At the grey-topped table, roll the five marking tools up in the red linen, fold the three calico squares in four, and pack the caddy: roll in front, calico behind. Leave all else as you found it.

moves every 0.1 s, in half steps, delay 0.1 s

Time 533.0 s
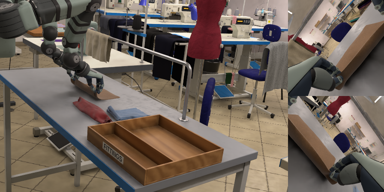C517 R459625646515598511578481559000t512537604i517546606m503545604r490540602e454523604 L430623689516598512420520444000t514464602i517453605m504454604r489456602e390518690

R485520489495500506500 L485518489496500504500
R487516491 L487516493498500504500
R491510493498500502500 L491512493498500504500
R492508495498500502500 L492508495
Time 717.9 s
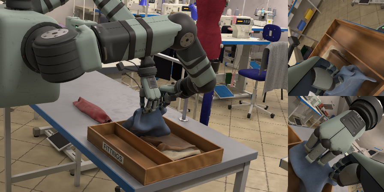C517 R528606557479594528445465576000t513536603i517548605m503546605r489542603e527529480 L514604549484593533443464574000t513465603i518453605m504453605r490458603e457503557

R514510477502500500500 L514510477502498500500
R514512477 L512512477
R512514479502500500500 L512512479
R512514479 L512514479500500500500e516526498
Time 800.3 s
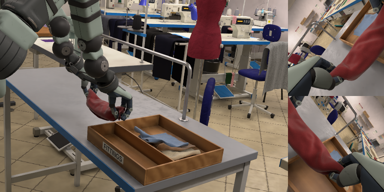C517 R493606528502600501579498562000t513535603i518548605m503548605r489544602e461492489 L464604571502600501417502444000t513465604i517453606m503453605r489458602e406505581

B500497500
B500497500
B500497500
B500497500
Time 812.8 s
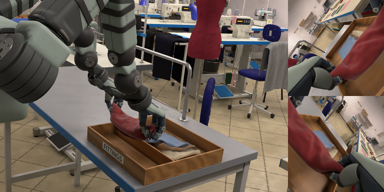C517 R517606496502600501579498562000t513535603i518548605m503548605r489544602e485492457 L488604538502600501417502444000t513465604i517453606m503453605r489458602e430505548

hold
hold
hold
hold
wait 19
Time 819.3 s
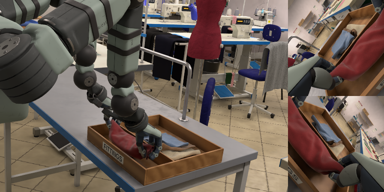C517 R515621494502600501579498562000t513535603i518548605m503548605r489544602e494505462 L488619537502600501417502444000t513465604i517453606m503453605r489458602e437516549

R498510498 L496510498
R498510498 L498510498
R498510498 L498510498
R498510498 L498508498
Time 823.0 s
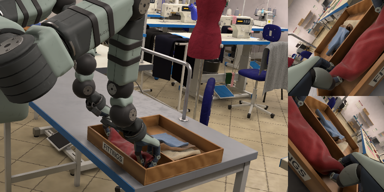C517 R515627493502600501579498562000t513535603i518548605m503548605r489544602e495511464 L488625537502600501417503444000t513465604i517453606m503453605r489458602e439521549

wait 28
Rt501508497i499494498 Lt501489496i500508497r500499500
Rt500503499i500497499m500499500r500502500 L498500498t500495498i500504498m501500499r500496500
R498500498t500495501i500502500m500503500r500507500 Lt500503500i500500499m500498500r500493500
R498502498t500491502i500505501m500505501r500508500 L498502498t499509501i500495500m500494500r500490500
Rm500504501 Lt499507501i500497500m500497500r500495500
R498500500t500491501i500506500m500505500r500507500 Lt499509501i500494501m500495501r500494500
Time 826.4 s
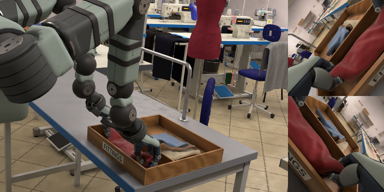C517 R515628493502600501579498562008t513530604i518551605m503551605r489550602e495511464 L488626537502600501417503444006t513469604i518451605m503450605r489450602e440521549

Rm500504500 Lt500506500i500495500m500495500r500495500
Lm500496500
Rt500499500
hold
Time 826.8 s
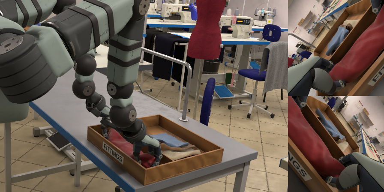C517 R515628493502600501579498562019t513523604i518555605m503555605r489556602e495511465 L488626537502600501417503444018t512476604i518445605m503445605r489445602e440521549

Rt500497500i500503500m500503500r500502500 Lt500503500i500497500m500497500r500497500
R500498498 L498498500
R500498496r500503500 Lt500503500i500497500m500497500r500497500
R501498494t500497500i500503500m500503500r500503500 L496498502t500503500i500497500m500497500r500497500
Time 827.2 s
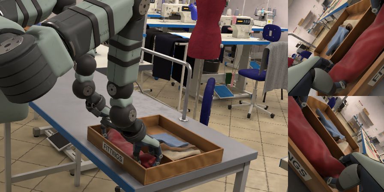C517 R515628493502600501579498562024t513521604i518558605m503558605r489558602e495511464 L488626537502600501417503444023t512479604i518442605m503443605r489442602e440521549

R501496494 L496496504
R503494494 L496494504
L496494502
R500498496
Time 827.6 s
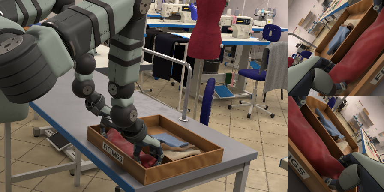C517 R516627492502600501579498562029t513519604i518560605m503560605r489560602e496511464 L487625538502600501417503444028t512481604i518440605m503440605r489440602e439520550

R500498498
hold
hold
hold
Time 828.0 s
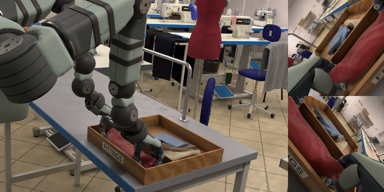C517 R516627492502600501579498562029t513519604i518560605m503560605r489560602e496511463 L487625538502600501417503444028t512481604i518440605m503440605r489440602e438520550

R500496496t500499500r500501500 L496496502t500501500m500499500r500499500
R503492492t500498500i500501500m500501500r500502500 L493494505t500502500i500498500m500498500r500498500
R505488488i500502500m500502500 L491488507t500503500
R505484488 L491484507
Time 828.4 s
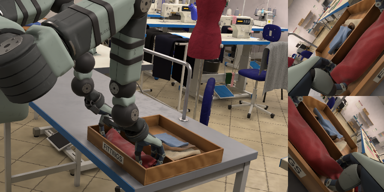C517 R517626491502600501579498562031t513518604i518561605m503561605r489562602e496509462 L486624539502600501417503444031t512482604i518439605m503438605r489438602e437519551

R503478490t500496500i500504500m500504500r500504500 L493478505t501504500i500496500m500496500r500496500
R501474492t500498500i500501500m500501500r500501500 L496474504t501502500i500498500m500498500r500498500
R498472496t500495500i500504500m500504500r500504500 L496472502t500505500i500495500m500495500r500495500
R500470498t500499500i500501500m500501500r501501500 L498470500t500502500i500499500m500499500r500499500
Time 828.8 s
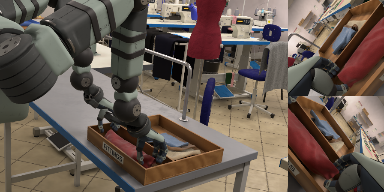C517 R517621490502600501579498562037t512515604i518564605m503564605r489564603e495504459 L485619540502600501417503444037t513486604i518435605m503435605r489435602e434515551

R502466498t500496500i500504500m500504500r501504500 L500468500t500505500i500496500m500496500r500496500
R502466498t500499500i500501500m500501500r500501500 L502466502t500501500i500499500m500499500r500499500e483482504
R502464500t500496500i500504500m500504500r500504500 L502464502t500504500i500496500m500496500r500495500
R502464502t500499500i500501500m500501500r500501500 L502464502t500501500i500499500m500499500r500499500
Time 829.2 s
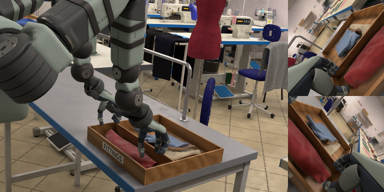C517 R518614490502600501579498562042t512512604i518567605m503567605r490567603e493498456 L485612541502600501417503444044t513489604i518433605m503432605r489432602e431510551

R504466504t500496500i500504500m500504500r500504500 L502466502t500504500i500496500m500496500r500496500
R506466505t500499500i500501500m501501500r500501500 L506466503t500501500i500499500m500499500r500499500
R508468505t500496500i500504500m501504500r500504500 L508468505t500504500i500496500m500496500r500496500
R508468505t500499500i500501500m500501500r500501500 L506468505t500501500i500499500m500499500r500499500
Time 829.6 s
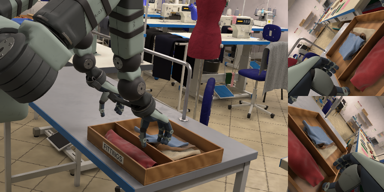C517 R520607491502600501579498562048t512509604i518569605m504570605r490570603e491493452 L487605542502600501417502444049t512492604i518430605m503430605r489429602e427505551

R508468505t500496500i500504500m500504500r500504500 L506468505t500504500i500496500m500496500r500496500
R510466505t500499500i500501500m500501500r500501500 L508468505t500501500i500499500m500499500r500499500
R509466507t500495500i500504500m500504500r500504500 L508468505t500504500i500496500m500496500r500496500
R509468507t501498500i500501500m500501500r500501500 L508468505t500501500i500499500m500499500r500499500
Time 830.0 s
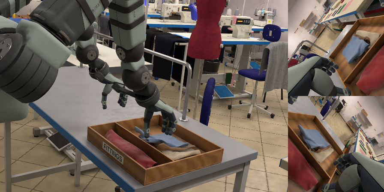C517 R522600493502600501579498562054t512507605i518572605m503573605r490573603e489489448 L488598543502600501417502444055t512494604i518427605m503427605r489426602e424501550

R508472505t501495500i500504500m500504500r500504500 L506470505t500504500i500496500m500496500r500496500
R506474503t500499500i500501500m500501500r500501500 L506474503t500501500i500499500m500499500r501499500
R504478502t500496500i500505500m500504500r500505500 L504480500t500504500i500496500m500496500r501496500
R504482502t500499500i500502500m500501500r500502500 L504482502t500501500i500499500m500499500r500499500
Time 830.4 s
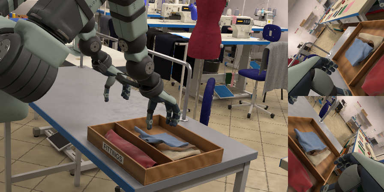C517 R524594494502600501579498562060t513503605i518575605m503576605r489576603e487486445 L490593544502600501417502444060t512497604i518424605m503424605r490423602e422498549

R504486502t500495500i500505500m500505500r500505500 L502486502t500505500i500496500m500496500r500496500
R502490502t500493500i500506500m500507500r500507499 L500490500t500507500i500494500m500494500r500494500
R500494500t500490499i500507500m500510500r500510499 Lt500510500i500491500m500490500r500491500
Rt500491499i500509499m500510500r500510500 Lt500509499i499492499m500490500r500492500
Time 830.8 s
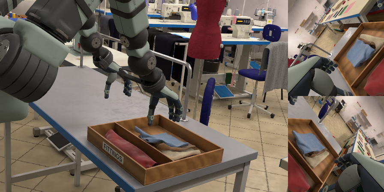C517 R524592495502600501579498562075t513496605i518583605m503583606r489584602e486485444 L490590545502600501417502444075t512504604i518417605m503417605r490417603e421497549

Rt500494499r500506500 Li499494499r500493500
hold
hold
R498498498 L498498498
R498492496 L496492500
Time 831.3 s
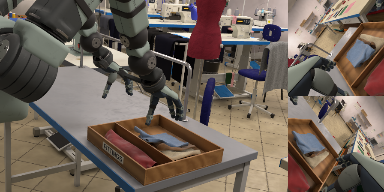C517 R524592494502600501579498562081t512490603i518589604m503590606r489590602e486485444 L490591545502600501417502444080t512510603i517412605m503411605r490410603e421497549

R499484492 L494484499
R497476490 L492474501
R497468488 L488466501
R497458486 L486460503
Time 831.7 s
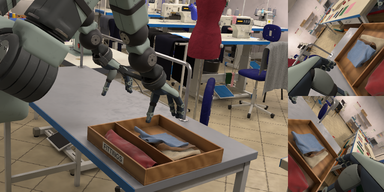C517 R524589493502600501579498561081t512490603i518589604m503590606r489590602e484482441 L489587545502600501417502444080t512510603i517412605m503411605r490410603e417495548

R498454482 L484454502
R498454482 L484454502e468486501
R499460486 L486460503
R499466490 L490466503
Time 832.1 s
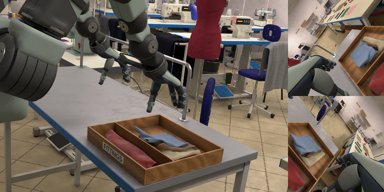C517 R524579490502600501579498561081t512490603i518589604m503590606r489590602e480477433 L486578546502600501417502444080t512510603i517412605m503411605r490410603e410491548

R499472490 L492472501
R499480492 L494480501
R499486494 L494486499
R498492496
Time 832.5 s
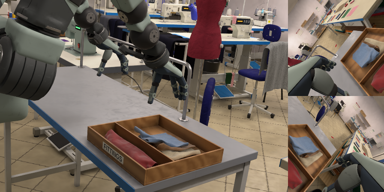C517 R524574488502600501579498561081t512490603i518589604m503590606r489590602e477475429 L485572546502600501417502444080t512510603i517412605m503411605r490410603e406489548

hold
hold
hold
L498498498
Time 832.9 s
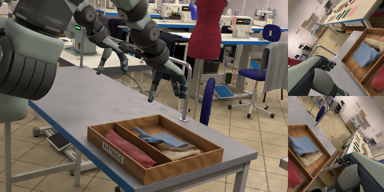C517 R524574488502600501579498561081t512490603i518589604m503590606r489590602e477475429 L484572546502600501417502444080t512510603i517412605m503411605r490410603e406489548

hold
hold
L498498498
hold
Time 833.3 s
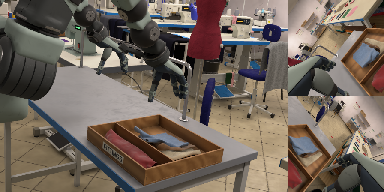C517 R524574488502600501579498561081t512490603i518589604m503590606r489590602e477475429 L484572546502600501417502444080t512510603i517412605m503411605r490410603e406489547

hold
hold
hold
hold
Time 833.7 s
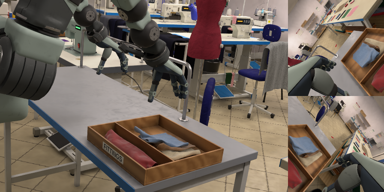C517 R524574488502600501579498561081t512490603i518589604m503590606r489590602e477475429 L484572546502600501417502444080t512510603i517412605m503411605r490410603e406489547

done
